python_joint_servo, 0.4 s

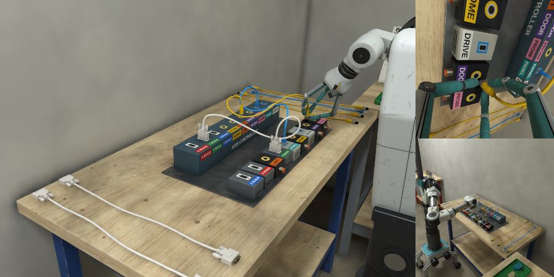R joints 126 125 -118 123 -119 68 -159, 383 -562 91, 55 -21 -81, 77 -27 58, 18, tips 0 -19 199, 12 6 201, -11 7 202. Torso joints 371. Base. Camera -22 609 532, 53 -74 -41, -82 -58 0
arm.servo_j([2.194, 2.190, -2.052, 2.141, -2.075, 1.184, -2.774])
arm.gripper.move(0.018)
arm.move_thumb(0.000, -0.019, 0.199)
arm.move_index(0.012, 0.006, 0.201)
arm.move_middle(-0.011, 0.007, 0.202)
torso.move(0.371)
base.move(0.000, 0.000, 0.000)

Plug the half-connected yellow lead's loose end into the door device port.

arm.servo_j([2.126, 2.193, -2.036, 2.113, -2.017, 1.097, -2.783])
arm.gripper.move(0.002)
arm.move_index(0.003, 0.006, 0.199)
arm.move_middle(-0.002, 0.005, 0.199)
